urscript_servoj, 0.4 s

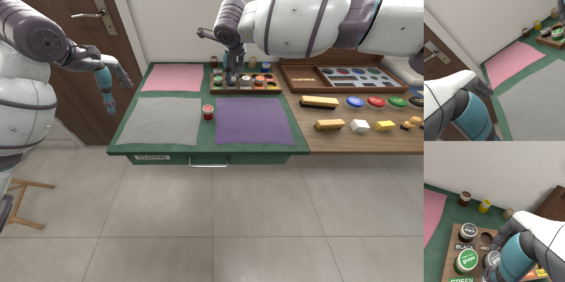R joints 134 28 -101 91 -121 83 -87, 889 -74 856, 0 0 -100, 89 -45 0, 30, tips 22 28 153, 30 79 155, 5 79 154. L joints 71 47 -12 123 46 -103 32, 698 321 896, 0 0 -100, -100 0 0, 119, tips 21 13 152, 30 -130 154, 6 -130 154. Torso joints 276. Base. Camera 254 1 1218, 62 1 -79, 2 -100 0
servoj([2.3320, 0.4966, -1.7610, 1.5827, -2.1079, 1.4435, -1.5248]) # right
rq_move(190) # right
set_thumb([0.022, 0.028, 0.153]) # right
set_index([0.030, 0.079, 0.155]) # right
set_middle([0.005, 0.079, 0.154]) # right
servoj([1.2460, 0.8135, -0.2163, 2.1522, 0.8033, -1.7919, 0.5651]) # left
rq_move(0) # left
set_thumb([0.021, 0.013, 0.152]) # left
set_index([0.030, -0.130, 0.154]) # left
set_middle([0.006, -0.130, 0.154]) # left
set_torso([0.276])
set_base([0.000, 0.000, 0.0000])

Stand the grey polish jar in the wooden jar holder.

servoj([2.3306, 0.4969, -1.7622, 1.5837, -2.1090, 1.4431, -1.5231]) # right
rq_move(179) # right
set_thumb([0.022, 0.024, 0.153]) # right
set_index([0.030, 0.083, 0.154]) # right
set_middle([0.005, 0.083, 0.154]) # right
set_base([0.000, 0.000, 0.0001])
